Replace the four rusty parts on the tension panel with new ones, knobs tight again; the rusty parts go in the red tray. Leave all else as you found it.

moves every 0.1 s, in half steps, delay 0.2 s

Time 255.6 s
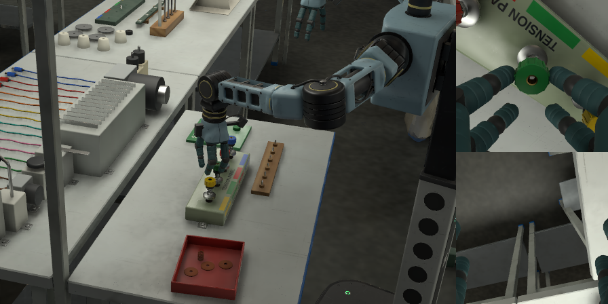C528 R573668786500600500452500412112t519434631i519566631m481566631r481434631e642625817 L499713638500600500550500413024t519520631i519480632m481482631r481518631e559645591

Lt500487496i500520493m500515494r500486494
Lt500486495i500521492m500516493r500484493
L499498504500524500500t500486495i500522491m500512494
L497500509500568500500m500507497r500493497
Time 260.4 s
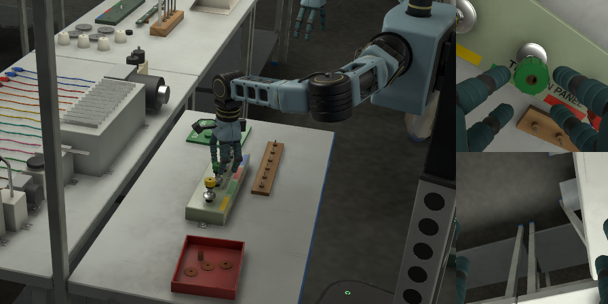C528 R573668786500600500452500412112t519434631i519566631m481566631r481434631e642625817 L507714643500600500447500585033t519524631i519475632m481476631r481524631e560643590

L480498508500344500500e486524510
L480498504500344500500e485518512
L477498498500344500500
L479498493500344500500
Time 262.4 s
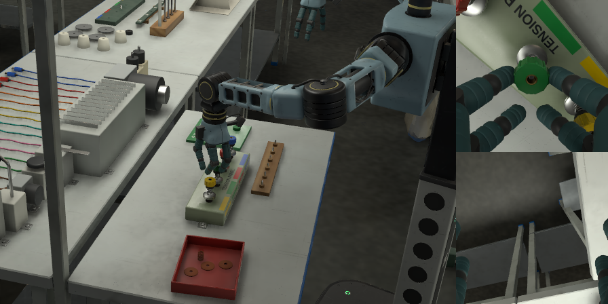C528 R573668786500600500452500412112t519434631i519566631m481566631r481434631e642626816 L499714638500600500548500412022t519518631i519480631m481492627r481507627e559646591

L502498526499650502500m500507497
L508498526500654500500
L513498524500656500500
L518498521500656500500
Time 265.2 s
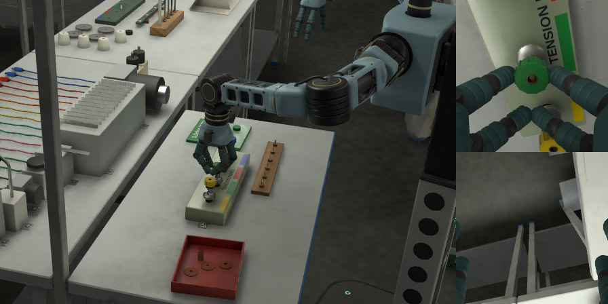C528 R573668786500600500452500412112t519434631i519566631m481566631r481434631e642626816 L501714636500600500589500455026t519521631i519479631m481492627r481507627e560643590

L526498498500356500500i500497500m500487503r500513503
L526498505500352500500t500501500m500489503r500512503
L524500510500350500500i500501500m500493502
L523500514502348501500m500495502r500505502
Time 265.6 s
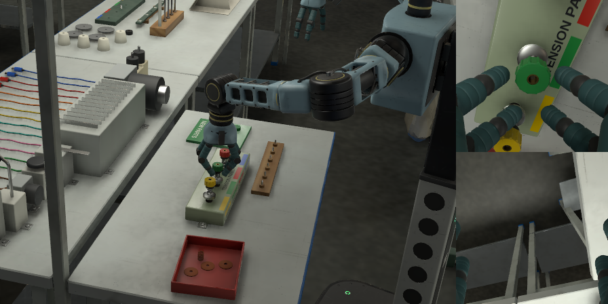C528 R573668786500600500452500412112t519434631i519566631m481566631r481434631e642626816 L504714636500600500596500529036t519526631i519474631m481480630r481519629e562639589

L519498517502348501500m500497501r500503501
L516498520500350500500
L511498523500350500500
L504500525500350500500
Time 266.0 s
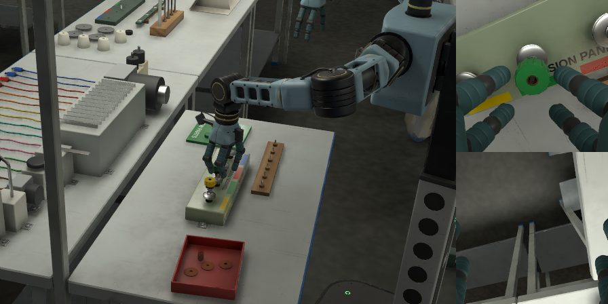C528 R573668786500600500452500412112t519434631i519566631m481566631r481434631e642626816 L507714639500600500540500592034t519525631i519475631m481476631r481524631e562638589

L498498523500350500500
L495498521500350500500
L491498520500348500500
L485498518500348500500
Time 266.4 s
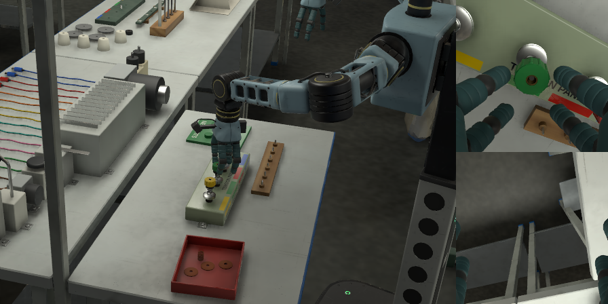C528 R573668786500600500452500412112t519434631i519566631m481566631r481434631e642626816 L507714642500600500457500590034t519525631i519475631m481476631r481524631e561642590

L483498513500350500500
L480500508500350500500e486522510
L480500504500350500500
L479498499499350502500
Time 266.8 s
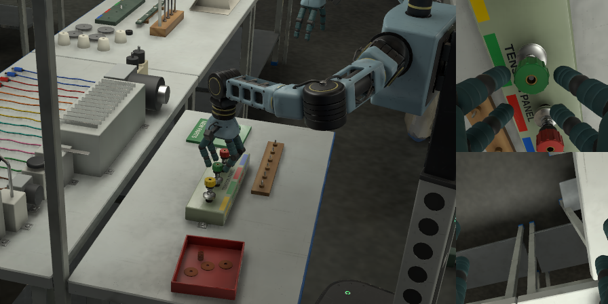C528 R573668786500600500452500412112t519434631i519566631m481566631r481434631e642626816 L504714645500600500403500526034t519525631i519475631m481476631r481524631e558647592

L480498495500350500500t500495500i500505500m500505500r500495500
L482498490500350500500
L486498487500358500500t500495500i500505500m500505500
L491498488500396500500t500495500i500505500m500505500r500495500
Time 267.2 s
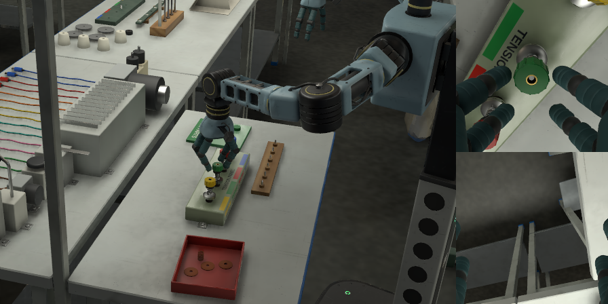C528 R573668786500600500452500412112t519434631i519566631m481566631r481434631e642625817 L501714644500600500418500443028t519522631i519478631m481479631r481521631e557649593

L496498492t500499500i500501500m500505500r500496500
Lt500497499i500504499m500503499r500498499
Lt500492497i500511496m500509497r500492497
Lt500488496i500519493m500514494r500485494
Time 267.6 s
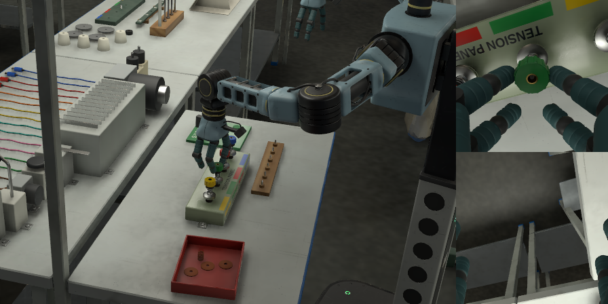C528 R573668786500600500452500412112t519434631i519566631m481566631r481434631e642625817 L499714643500600500451500413025t519520632i519479632m481484631r481517631e557649593

Lt500487495i500521492m500516493r500484493
L505498504499524502500t500486495i500522491m500513494r500486494
L509498510499568502500i500523491r500491496
L517498512500608500500t500486494i500523490
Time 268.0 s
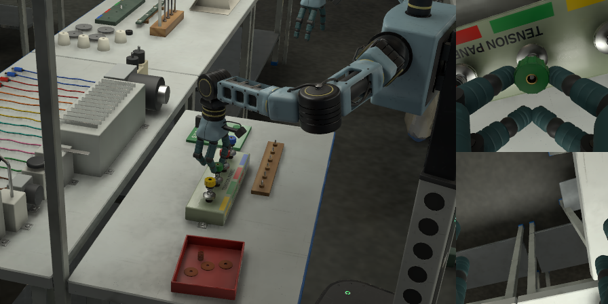C528 R573668786500600500452500412112t519434631i519566631m481566631r481434631e642625817 L499714643500600500449500414022t519518631i519481631m481494627r481506626e557649593

L521498514500632500500
L524498510500640500500
L526498505500644500500
L527498501499644502500
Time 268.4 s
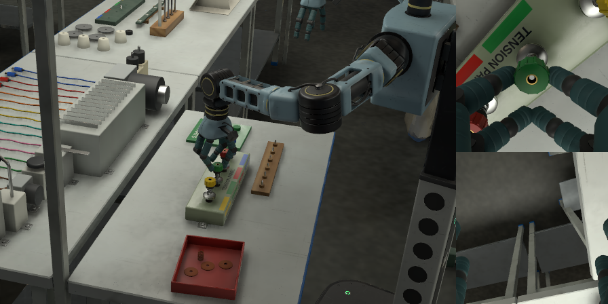C528 R573668786500600500452500412112t519434631i519566631m481566631r481434631e642625817 L501714645500600500407500464021t519518630i519481631m481494627r481506627e557648593

L527498497499644502500
L524498491499644502500
L522496486500644500500
L518496485500632500500
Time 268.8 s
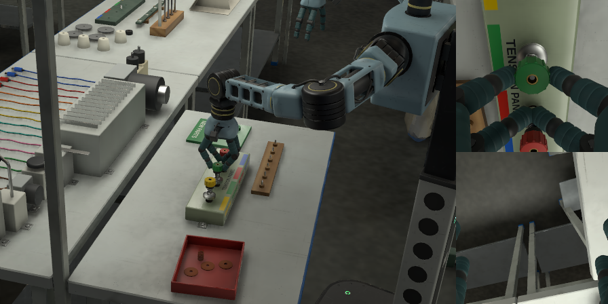C528 R573668786500600500452500412112t519434631i519566631m481566631r481434631e642625817 L505714645500600500410500545021t519519630i519481631m481494627r481506627e559645591

L513498486500608500500
L508498488500588500500
L506496487500576500500
L506498489500572500500
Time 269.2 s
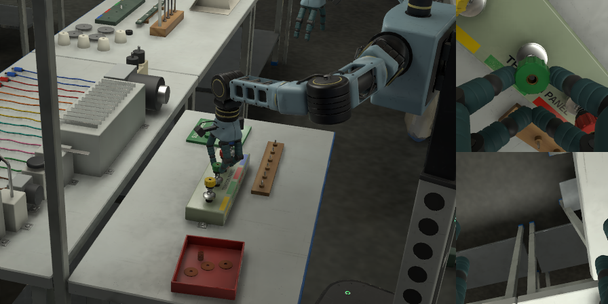C528 R573668786500600500452500412112t519434631i519566631m481566631r481434631e642625817 L508714642500600500458500591021t519519630i519481631m481494627r481506627e561642590

L504498489499570502500
L502498488499570502500
L502498488499570502500
L500496489500570500500
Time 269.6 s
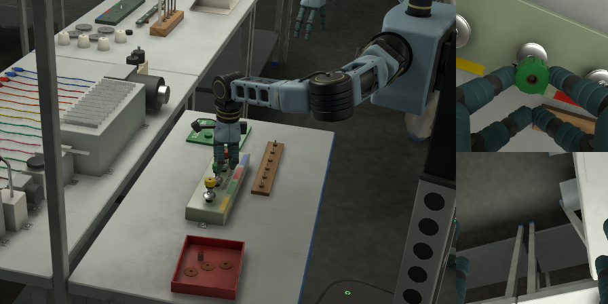C528 R573668786500600500452500412112t519434631i519566631m481566631r481434631e642625817 L508714641500600500497500600021t519519630i519481631m481494627r481506627e562640589

L500496489500570500500
L498496489500570500500
L497496490500570500500
L497496490500570500500
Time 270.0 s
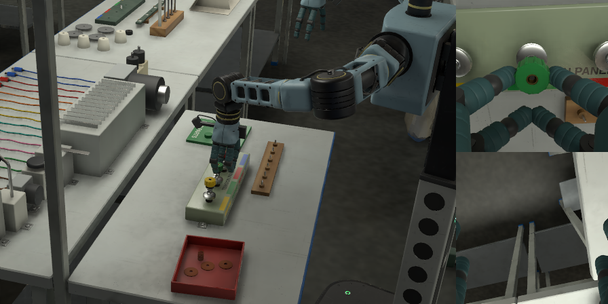C528 R573668786500600500452500412112t519434631i519566631m481566631r481434631e642625817 L508714639500600500537500593021t519519630i519481631m481494627r481506627e562639589

L494498492500570500500
L494498492501570503500
L494498494501570503500
L494496494499562502500
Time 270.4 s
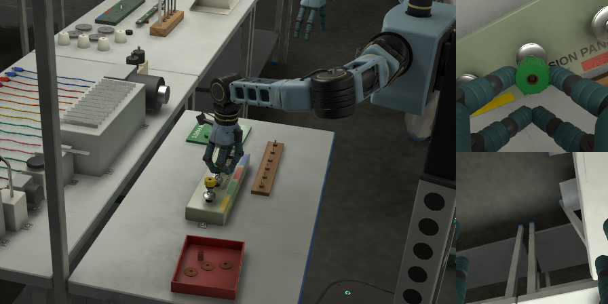C528 R573668786500600500452500412112t519434631i519566631m481566631r481434631e642625817 L507714637500600500570500571022t519519630i519481631m481494627r481506627e562639589

L495496496500550500500
L496496499500536500500
L498496499500528500500
L504498501500492500500
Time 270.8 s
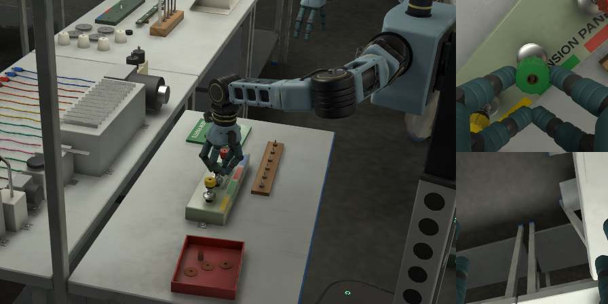C528 R573668786500600500452500412112t519434631i519566631m481566631r481434631e642625817 L505714636500600500588500547022t520519630i519481631m481494627r481506627e562639589

hold
hold
hold
hold
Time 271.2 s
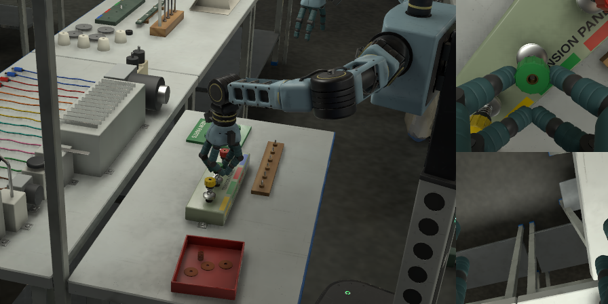C528 R573668786500600500452500412112t519434631i519566631m481566631r481434631e642625817 L506714636500600500587500550022t519519630i519481631m481494627r481506627e562639589

Lt499491498i501514495m500505498r500495498
Lt500498500i500502500m500501500r500499500
Lt500502500i500498500m500498500r500502500
L502496501t500500499i500499500m500499500r500501500
L503478499t500502500i500498500m500498500r500502500
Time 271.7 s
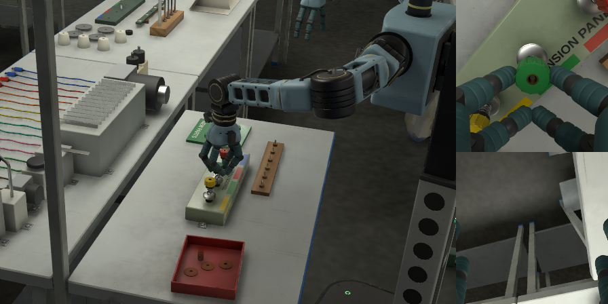C528 R573668786500600500452500412112t519434631i519566631m481566631r481434631e642625817 L506714636500600500586500550024t519520631i519480631m481493627r481507627e562639589

L504454499t500504500i500497500m500496500r500504500
L504426499t500516501i500485500m500479503r500521503
L504410501t499519500i500484500m500474504r500526504
L504414499t499512500m500476503r500524503
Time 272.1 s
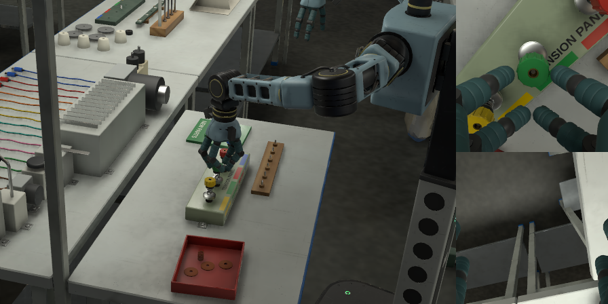C528 R573668786500600500452500412112t519434631i519566631m481566631r481434631e642625817 L506708636500600500587500550035t519526631i519475631m481488628r481513628e563636588

L504432501500500500500m500485501r500515501
L504458499m500492500r500508500
hold
hold
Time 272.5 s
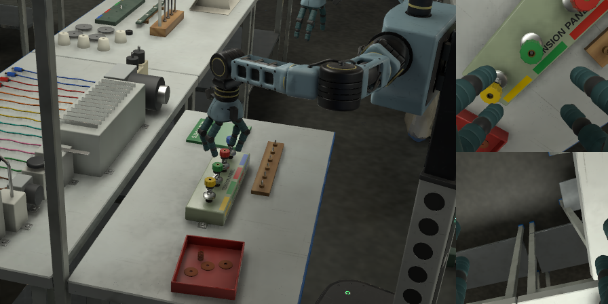C528 R573668786500600500452500412112t519434631i519566631m481566631r481434631e642625817 L506696636500600500587500550059t518538631i519463631m481465631r481536631e565633588

L502498501
Lm500499500
hold
hold
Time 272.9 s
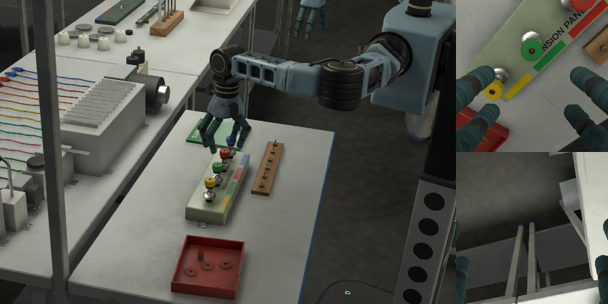C528 R573668786500600500452500412112t519434631i519566631m481566631r481434631e642625817 L506696636500600500587500550060t518538631i519463631m481463631r481537631e565633588

hold
hold
hold
hold
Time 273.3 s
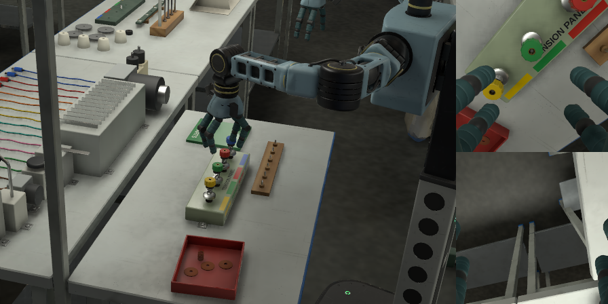C528 R573668786500600500452500412112t519434631i519566631m481566631r481434631e642625817 L506696636500600500587500550060t518538631i519463631m481463631r481537631e565633588

hold
hold
hold
hold
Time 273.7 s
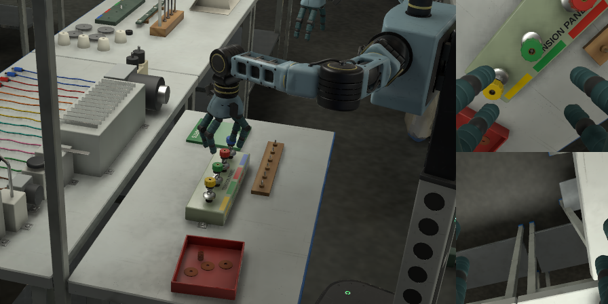C528 R573668786500600500452500412112t519434631i519566631m481566631r481434631e642625817 L506696636500600500587500550060t518538631i519463631m481463631r481537631e565633588

done
